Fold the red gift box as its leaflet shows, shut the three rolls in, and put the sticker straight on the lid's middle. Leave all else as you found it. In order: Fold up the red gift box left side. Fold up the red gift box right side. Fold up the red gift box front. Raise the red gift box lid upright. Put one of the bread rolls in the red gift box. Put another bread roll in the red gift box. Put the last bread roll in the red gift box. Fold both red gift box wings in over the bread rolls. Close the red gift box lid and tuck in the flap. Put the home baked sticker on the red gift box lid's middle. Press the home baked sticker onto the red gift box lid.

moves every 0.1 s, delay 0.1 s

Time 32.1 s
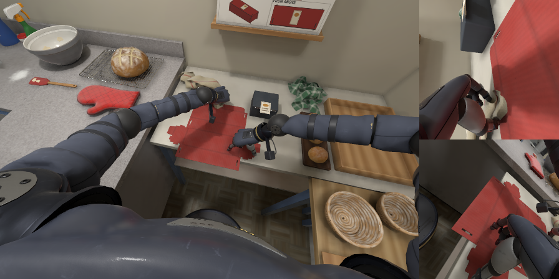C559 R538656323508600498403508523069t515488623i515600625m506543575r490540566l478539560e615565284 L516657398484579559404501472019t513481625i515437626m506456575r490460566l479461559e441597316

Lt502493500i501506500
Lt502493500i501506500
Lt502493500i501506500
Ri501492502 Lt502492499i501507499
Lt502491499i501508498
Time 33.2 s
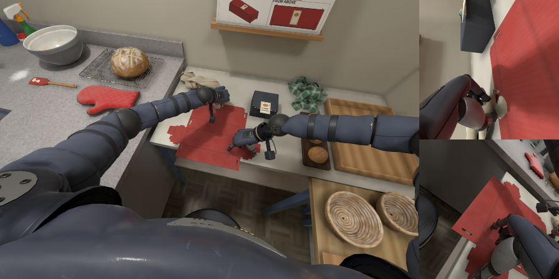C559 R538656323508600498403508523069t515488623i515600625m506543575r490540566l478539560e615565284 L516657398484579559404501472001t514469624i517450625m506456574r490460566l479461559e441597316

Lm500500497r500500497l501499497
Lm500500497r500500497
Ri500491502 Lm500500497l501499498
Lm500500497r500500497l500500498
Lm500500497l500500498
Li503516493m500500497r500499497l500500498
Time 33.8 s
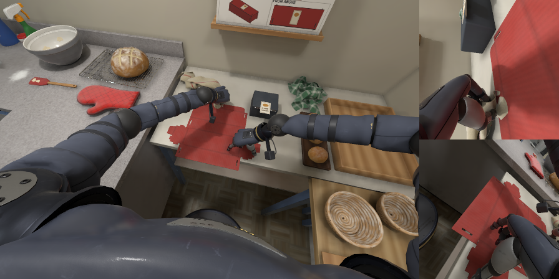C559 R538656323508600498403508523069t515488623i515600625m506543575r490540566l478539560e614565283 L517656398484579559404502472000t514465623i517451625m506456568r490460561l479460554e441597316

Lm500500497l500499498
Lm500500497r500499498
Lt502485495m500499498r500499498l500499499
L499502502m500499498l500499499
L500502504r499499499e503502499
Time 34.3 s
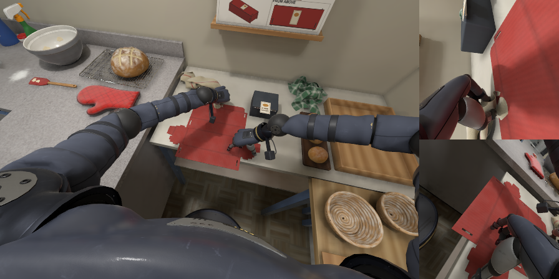C559 R538656323508600498403508523069t515488623i515600625m506543575r490540566l478539560e614565283 L517656398484579559404502472000t514465623i517451625m506456564r490459557l478458551e441597316

L500501505r499498499e504503499
Ri501491502 L500501507501500500500e505501500
L501502510502499500500e507499501
L502501512
L503501515502498501500
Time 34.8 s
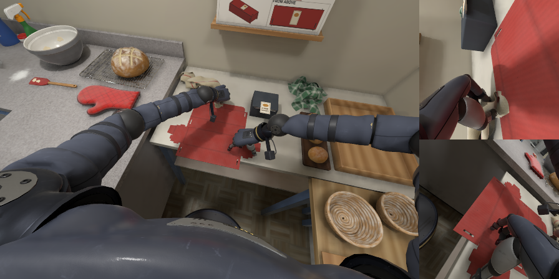C559 R538656324508600499403508524068t515488623i514598625m506543575r490540566l478539560e614565284 L517656401484578560404502472000t514465623i517452625m506455563r490457556l478458551e444597316

L502501518503497501500
L503501518503497500500
Ri503494501 L502501519502498500500
L503502520502498500500
L504501521503497500500
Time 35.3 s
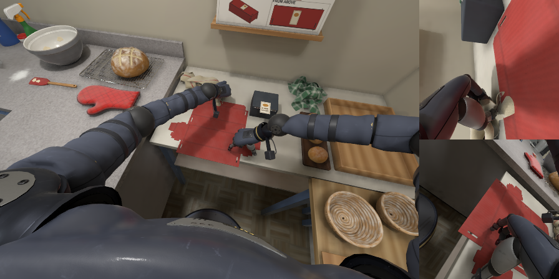C559 R538656324508600499403508524067t515488623i515597626m506543575r490540566l478539560e615565284 L518656409480576562405502467000t514465623i517452624m506455563r490457556l478458551e452596318

L505500521503497500500
L504500519502498500500
Ri503495502 L502499517502498500500
L502500515501499500500
L501499514501499500500e542483497
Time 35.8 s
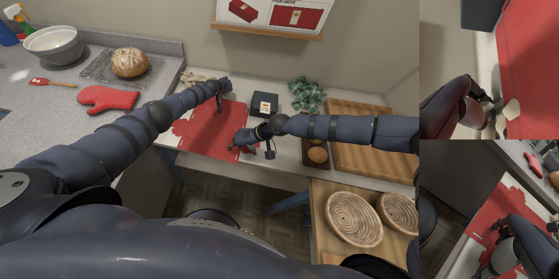C559 R539656324508600499403508524067t515488623i515597626m506543575r490540566l478539560e614565284 L520657418477574563407503463000t514465623i518452624m506455563r490457556l478458551e466591319

L500498510502499500500e535486496
Ri503495501 Le517493497
Ri503495501
Ri503496501
hold
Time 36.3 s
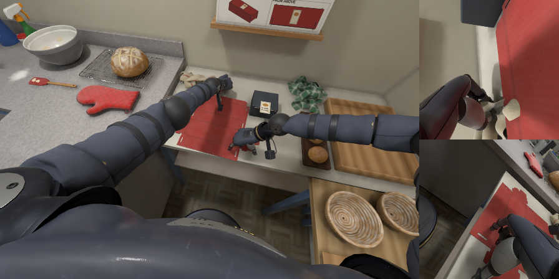C559 R539656324508600499403508524067t515488623i515598626m506543575r490540566l478539560e614564284 L520656421477573564407504462000t514465623i518453624m506455563r490457556l478458551e480586317

hold
hold
Ri503497501
hold
Ri504497501
hold
hold
Ri504498501
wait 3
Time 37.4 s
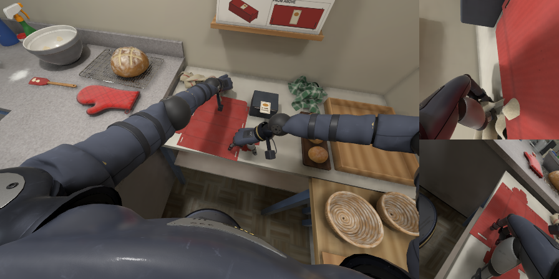C559 R539656324508600499403508524068t515488623i516599626m506543575r490540566l478539560e614564283 L520656421477573564407504462000t514465623i518453624m506455563r490457556l478458551e480586317

Ri503498500
hold
Ri503499500
Ri503498501
Ri503497501
Ri503496501
hold
Ri503495502
Ri503495502
Ri503494502
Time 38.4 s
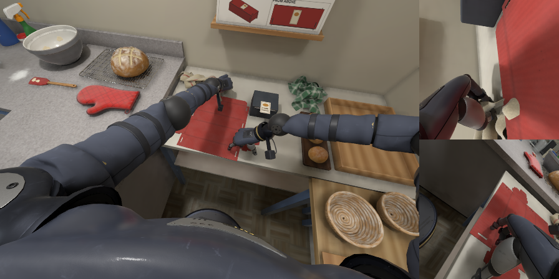C559 R539656324508600499403508524068t515488623i516599625m506543575r490540566l478539560e614564283 L521656421477573564407504462000t514465623i518453624m506455563r490457556l478458551e480586317

hold
hold
Ri502495501
hold
Ri502496501
hold
hold
hold
Ri503496501
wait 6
Ri503495501
hold
hold
hold
Ri503494502
hold
Ri503493502
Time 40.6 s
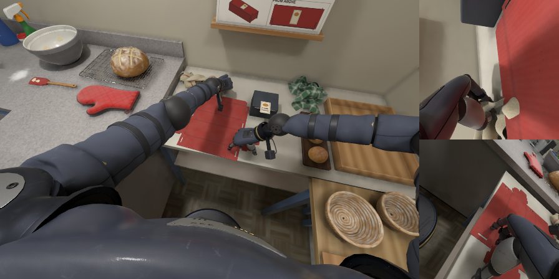C559 R539656324508600499403508524068t515488623i515598626m506543575r490540566l478539560e614564284 L521656421477573564407504462000t514465623i518453624m506455563r490457556l478458551e480586317

hold
hold
hold
Ri503494501
hold
Ri503495501
hold
Ri504494502
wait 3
Ri503494501
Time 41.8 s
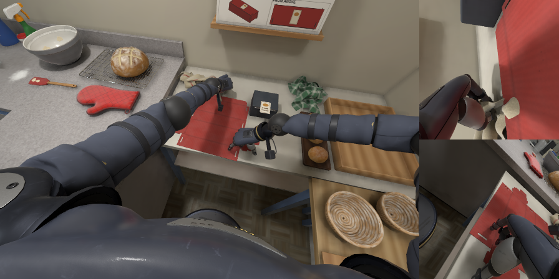C559 R539656324508600499403508524068t515488623i516598626m506543575r490540566l478539560e614564284 L521656421477573564407504462000t514465623i518453624m506455563r490457556l478458551e480586317

hold
Ri503495501
hold
hold
Ri503494502
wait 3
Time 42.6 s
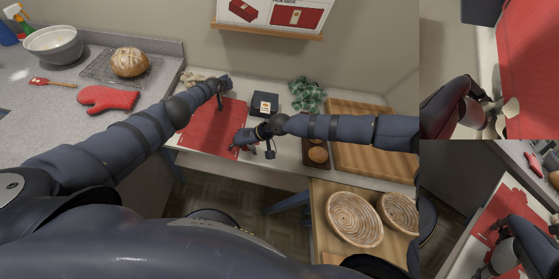C559 R539656324508600499403508524068t515488623i516598626m506543575r490540566l478539560e614564284 L521656421477573564407504462000t514465623i518453624m506455563r490457556l478458551e480586317

Ri503495501
hold
Ri502496501
Ri502497501
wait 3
Ri503497501
hold
Ri503498500
hold
hold
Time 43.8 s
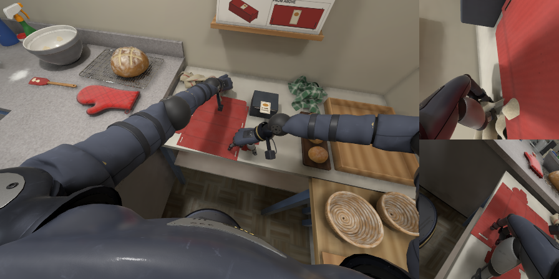C559 R539656324508600499403508524068t515488623i515599625m506543575r490540566l478539560e614564283 L520656421477573564407504462000t514465623i518453624m506455563r490457556l478458551e480586317

hold
Ri503496501
Ri503496502
Ri503495502
Ri503494502
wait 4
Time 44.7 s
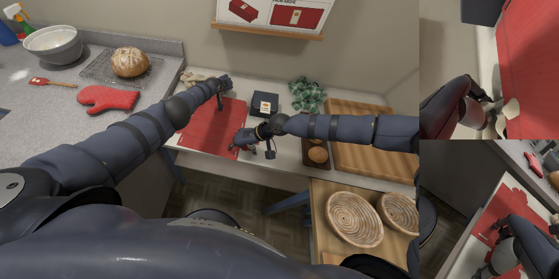C559 R539656324508600499403508524068t515488623i515599625m506543575r490540566l478539560e614564283 L521656421477573564407504462000t514465623i518453624m506455563r490457556l478458551e480586317

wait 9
Ri503495501
hold
hold
hold
hold
Ri503494502
hold
Ri503493502
hold
Ri503494501
Ri503495501
hold
hold
hold
R501500498 Lt503481493i503518491
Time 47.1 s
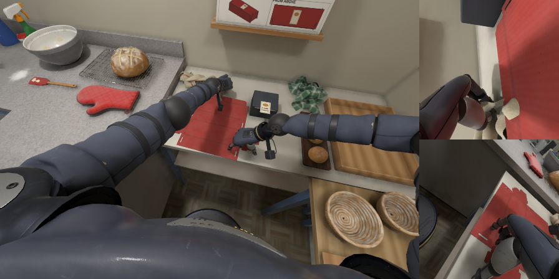C559 R539656324508600499403508524068t515488623i515598625m506543575r490540566l478539560e614564283 L521656421477573564407504462000t514465623i518453624m506455563r490457556l478458551e480586317

R500494500i503494502 Lt505471488i506528484m500500501r500500501
R496491506499500498500 Lt505469486i506530482
R492491512500501499500i499506499 Lt505468485i506531481
R489495519500502499500i497511497 Lt506466484i507532479m500500499r500500499
R486498524500502500500i497511497
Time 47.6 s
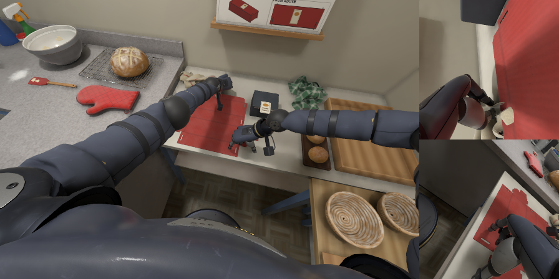C559 R537653326510599498404510524066t515488623i518595627m506543575r490540566l478539560e613563285 L520656421477573564407504462000t513464623i518453624m506455563r490457557l478458551e480586317

R484500525500502500500 Lt506466484i507532479
R486502524500502500500
R489504519500502500500e483505510
R493506512e487504507
R496508506 Lt507466484
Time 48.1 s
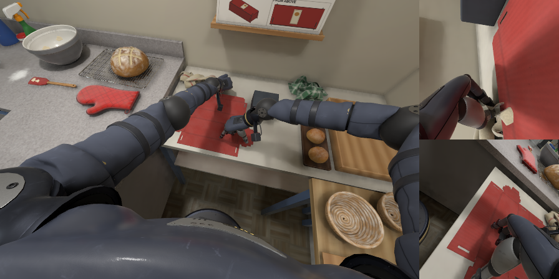C559 R530653338510599496405511528070t515488623i515604624m506543575r490540566l478539560e604566291 L520656421477573564407504462000t513463623i518453624m506455562r490457556l478458551e480586317

R499510502
R500511501 Lt510469485
R501511500i500502499 Lt512474487i505523484
R501511499i500503499 Lt513478489i504519486
L499501502i504518487
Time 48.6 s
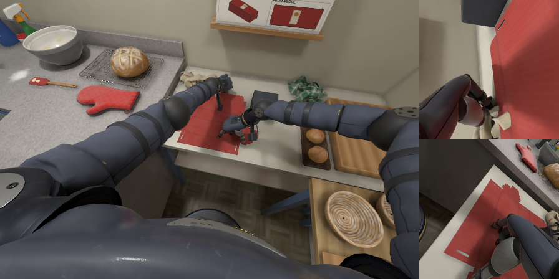C559 R529656340508600498404509528071t515488623i515604624m506543575r490540566l478539560e601569292 L520655421477573565407504462000t505451618i520466619m506455562r490457556l478458551e479586318

Ri500503499 L498498505501500500500t513481491
L498494507502500499500e491501503
R501509499 L498492507503501498500e486502504
L498492507503501498500e486501504
L498492507503501499500i503513489e489501504
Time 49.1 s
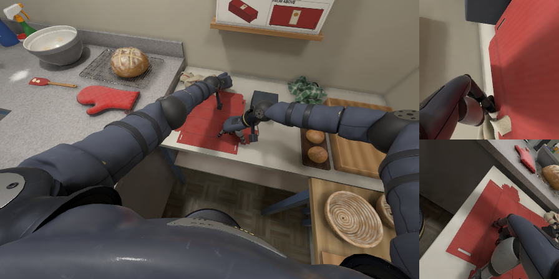C559 R529657340507600498404507528072t515488623i515607623m506543575r490540566l478539560e602570292 L520653423478571567407506463000t505448617i520470616m506455562r490457556l478458551e476586319

L498492508502501499500i503512490e490500502
Ri501497501 L499492507502501498500e491500503
L498491507503501499500t513485493i502509493e492500503
Ri502495502 L498490507503501499500t513486494
Ri503493503 L499490507503501499500
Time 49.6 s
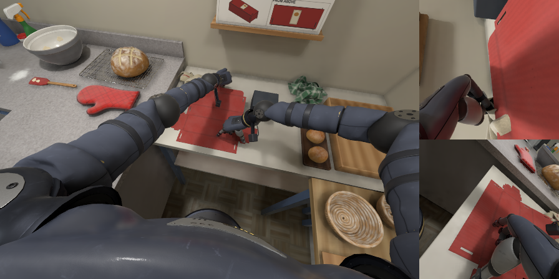C559 R529657341507600499404507529074t515488623i513610621m506543575r490540566l478539560e602570291 L519648426481568570407510465000t506445615i521474613m506455562r490457556l478458551e472586320

Ri503492503 L499490507503501499500t511488495
Ri504491504 L499490507503501499500
L498489508503501499500i501506495
Ri505490504 L499490507503501499500
Ri505489504 L499489507503501499500
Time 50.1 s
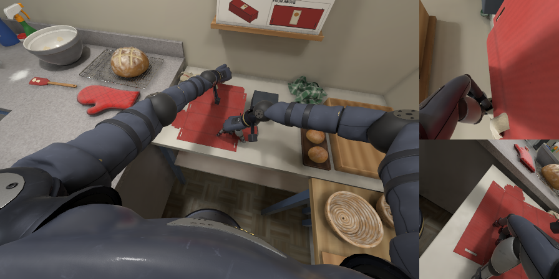C559 R529657341507600499405507529074t515488623i513610622m506543575r490540566l478539560e602570292 L519644428483565574407513467000t507445616i522475612m506454563r490457556l478458551e470586321

Ri505489504 L499489507503501499500i501505497
Ri506488505 L499491506
Ri506488505
Ri506487505 Li502507494
Ri506487505
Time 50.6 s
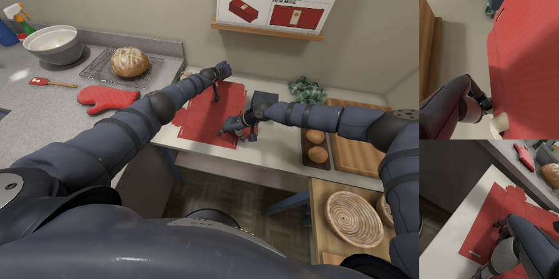C559 R529657341507600499405507530073t515488623i513608622m506543575r490540566l478539560e602570292 L519640430484562577407516468000t507444616i521474613m506454563r490457556l478458551e469585321

hold
Ri506487504 Li501505497
Ri506487504
Ri506487504 L499499501t508490495i500502499m500501500r500500501
Ri506486505 L498502500t506502501i498487506m500502504r500500503l500500502
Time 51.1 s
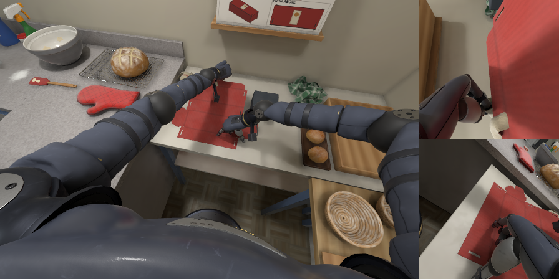C559 R529657341507600499405507530072t515488623i514607623m506543575r490540566l478539560e602570292 L519640430484562577407516468000t507444616i521474613m506454563r490457556l478458551e469585321

Ri506486505 L498505499t508522507i495470511m500503508r500502507l501503505
L498507498t507530508i494457513m500502510r500502505l501503507
L498507496t510530507i494456512m500501507r500501503
L499508495t512526504i495463504m500500504r500500502l500500504
R503507494 L499508496t504509501i498488501r500500502l500500502
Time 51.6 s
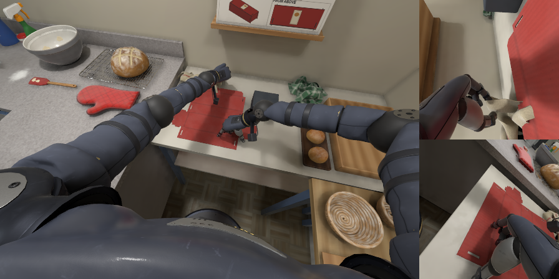C559 R528657341507600499405507530071t515488623i516604624m506543575r490540566l478539560e602570291 L518643428485562577406516468014t514474624i516433625m506456573r490459562l479461558e468588320

R503501494 L500508496t500501500i500500501r500500502
R503496497i503491503 L500509496t498495500i501507501r500500502
R502494501i502495501 L499509496
R499493507499499498500i501500500 L499508496r500501501
R497494512500498499500i497508498 L499507495r500501501
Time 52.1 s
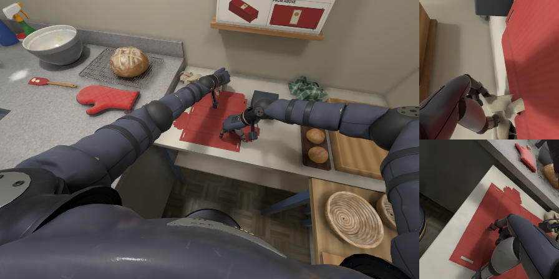C559 R529654340509600497405510528066t515488623i520594627m506543575r490540566l478539560e602568291 L518648426485562577406516468019t515477625i515429626m506457574r490459565l478461559e466591318

R495497516i495510497 L499506496
R494499519500498500500i495508497
R494501519500497500500i497505498 L500501500
R496503516i499502499
R497504512500498499500
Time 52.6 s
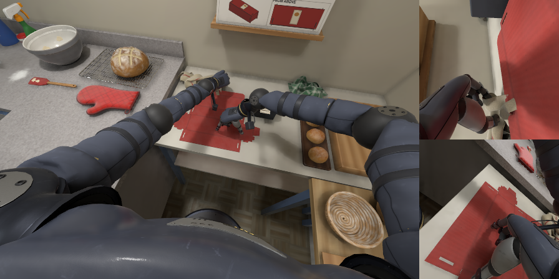C559 R526654349510599497403510524071t515488623i515604624m506543575r490540566l478539560e595571294 L518650425485562577406516468019t515476625i515429626m506457574r490460566l478461559e466593317

R498505507
R498507503e494502501
R500508501e496502501
R500507500i500504499
Ri500505498
